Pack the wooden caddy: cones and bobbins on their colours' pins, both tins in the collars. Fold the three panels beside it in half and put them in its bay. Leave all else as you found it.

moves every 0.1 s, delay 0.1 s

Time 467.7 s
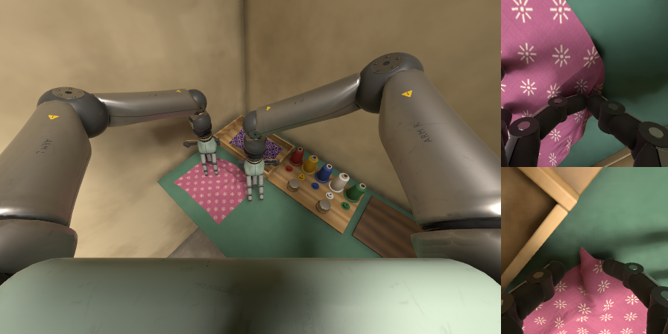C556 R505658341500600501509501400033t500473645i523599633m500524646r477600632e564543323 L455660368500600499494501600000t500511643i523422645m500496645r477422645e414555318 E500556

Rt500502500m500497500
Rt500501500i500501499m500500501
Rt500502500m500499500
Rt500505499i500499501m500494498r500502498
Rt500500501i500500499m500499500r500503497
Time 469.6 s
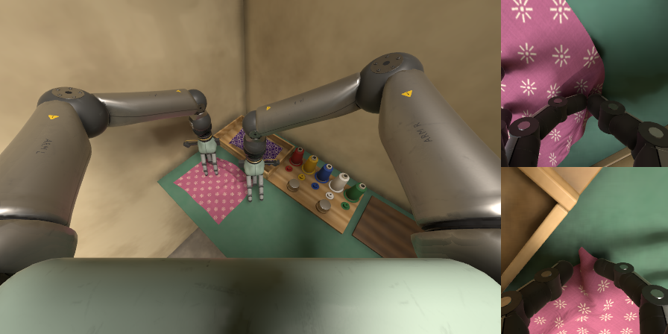C556 R505658341500600501509501400019t500480645i523600631m500517647r477603629e564543323 L455660368500600499494501600000t500511643i523422645m500496645r477422645e414555318 E500556

Rt500502500m500498500r500501500
Rt500501500
Rt500507498i500501499m500490497r500499501
Rt500501500i500503497m500499500r500500501
Rt500501500m500499500
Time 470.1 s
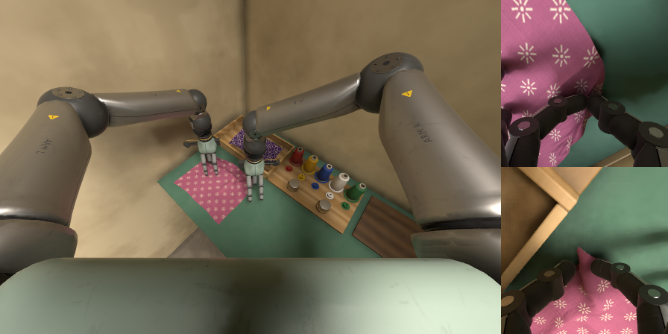C556 R505658341500600501509501400010t500483644i523599632m500512646r477602629e564543323 L455660368500600499494501600000t500511643i523422645m500496645r477422645e414555318 E500556

Rt500506498i500502498m500492497r500497503
Rt500500501i500504496m500500501r500501500
Rt500503501i500504496
Rt500501500i500504496m500500501r500501499
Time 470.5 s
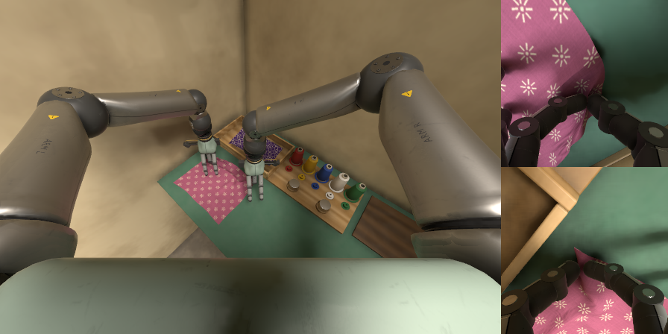C556 R505658341500600501509501400001t500487643i523598633m500506644r477601630e564543323 L455660368500600499494501600000t500511643i523422645m500496645r477422645e414555318 E500556

Rt500499501i500504496m500502501
Rt500502501m500499501r500501499
Rt500504501m500497501
Rt500505500m500495500
Rt500506500m500494500
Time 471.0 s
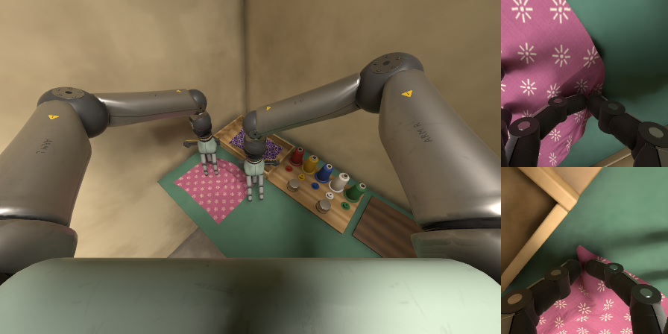C556 R505658341500600501509501400000t500489645i523598633m500507647r477601631e564543323 L455660368500600499494501600000t500511643i523422645m500496645r477422645e414555318 E500556

Rt500506500m500494500
Rt500506499
Rt500507499
Rt500507497i500504497m500488495r500501499
Rt500512494i500501499m500481490r500498501
Rt500517491i500497502m500473485r500495504
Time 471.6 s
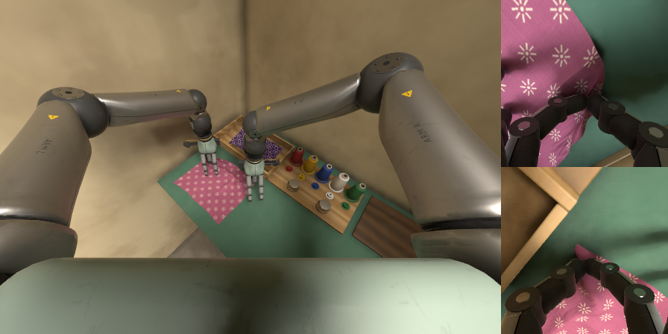C556 R505658341500600501509501400000t500493646i523598633m500506649r477601631e564543323 L455660368500600499494501600000t500511643i523422645m500496645r477422645e414555318 E500556

Rt500517491i500494505m500472484r500494505
Ri500494505r500495504
Ri500493505r500496503
hold
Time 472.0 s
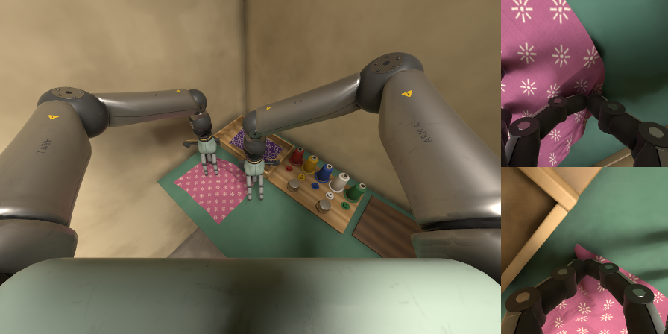C556 R505658341500600501509501400000t500494646i523595636m500505648r477593637e564543323 L455660368500600499494501600000t500511643i523422645m500496645r477422645e414555318 E500556

Rr500497502
Ri500496503
Ri500495503
Ri500496502
Ri500499500r500499500
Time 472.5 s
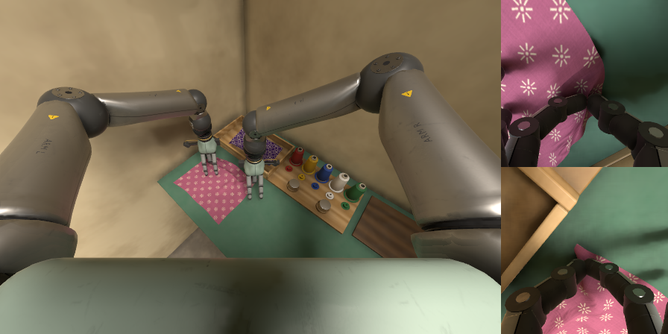C556 R505658341500600501509501400000t500494646i523587641m500505648r477589640e564543323 L455660368500600499494501600000t500511643i523422645m500496645r477422645e414555318 E500556

Ri500499501
Ri500497502r500498501
Ri500497501r500495503
Ri500502499
Ri500501499
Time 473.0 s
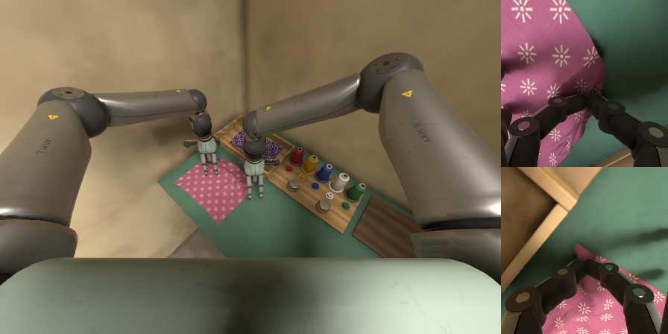C556 R505658341500600501509501400000t500494646i523583644m500505648r477586641e564543323 L455660368500600499494501600000t500511643i523422645m500496645r477422645e414555318 E500556

Ri500499500
Ri500500499
Ri500498501
Ri500496502
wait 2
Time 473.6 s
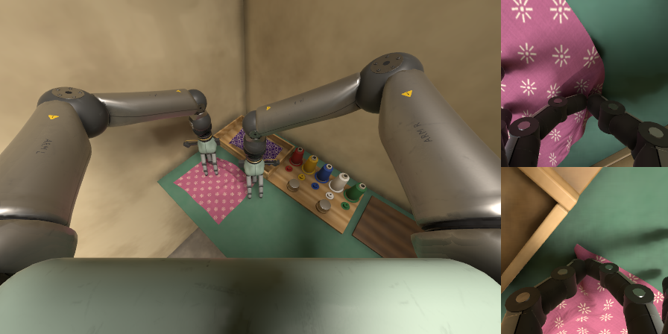C556 R505658341500600501509501400000t500494646i523582643m500505648r477583644e564543323 L455660368500600499494501600000t500511643i523422645m500496645r477422645e414555318 E500556

Ri500498501
hold
hold
Ri500499500
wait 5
R499500499t500514492i500502499m500476486r500502499
R497500499t500502496i500512494m500491493r500509494
R496500499499500500500t500488499i500519489m500509497r500512493
